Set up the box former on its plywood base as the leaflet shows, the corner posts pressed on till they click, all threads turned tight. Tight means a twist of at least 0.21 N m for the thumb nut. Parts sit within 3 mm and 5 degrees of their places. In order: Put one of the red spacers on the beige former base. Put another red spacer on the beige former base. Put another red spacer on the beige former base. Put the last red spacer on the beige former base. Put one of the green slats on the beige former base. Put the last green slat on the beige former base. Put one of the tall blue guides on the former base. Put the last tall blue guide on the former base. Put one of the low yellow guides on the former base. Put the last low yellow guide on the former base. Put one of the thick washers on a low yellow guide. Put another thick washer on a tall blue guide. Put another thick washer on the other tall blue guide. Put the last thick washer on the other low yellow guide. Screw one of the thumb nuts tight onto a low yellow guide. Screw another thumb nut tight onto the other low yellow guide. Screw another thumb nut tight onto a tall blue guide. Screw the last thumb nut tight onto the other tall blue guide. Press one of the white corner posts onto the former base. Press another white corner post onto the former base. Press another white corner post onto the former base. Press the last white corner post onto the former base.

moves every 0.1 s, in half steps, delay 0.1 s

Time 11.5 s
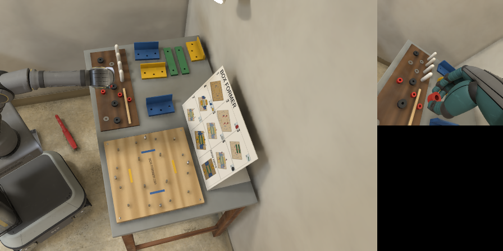C561 R449791448500600500514500599013t513527604i520552605m506552605e372746410

B516435435
B516433432
B515433433
B515437436
B514442442
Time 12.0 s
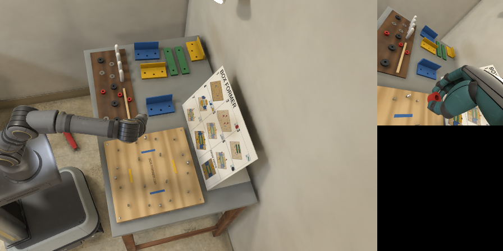C561 R485791392500600500538500593012t513527604i520552605m506552605e402746370

B513451450
B510461461
B507474473
B504486486
hold
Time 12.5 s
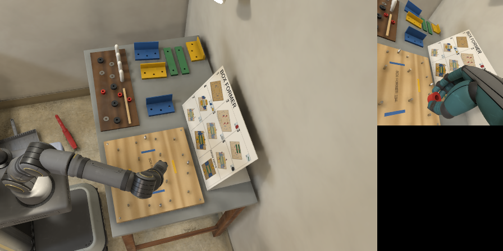C561 R499791355500600500551500586012t513527604i520552605m506552605e413746350

hold
hold
hold
R506518509
R511538519500502500500
